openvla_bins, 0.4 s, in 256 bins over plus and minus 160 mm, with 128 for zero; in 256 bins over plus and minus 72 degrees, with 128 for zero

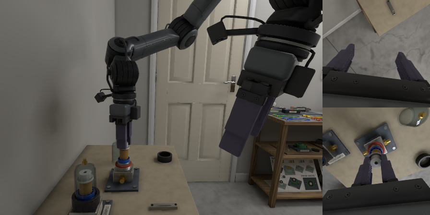R -112 106 580, -4 98 19, 22 -18 96, 24. L 125 41 292, -24 91 33, 61 -12 78, 94. Base. Camera 344, 4 -98 -19

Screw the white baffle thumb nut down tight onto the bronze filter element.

128 128 127 125 207 143 48 128 128 128 128 128 128 255 128 128 128
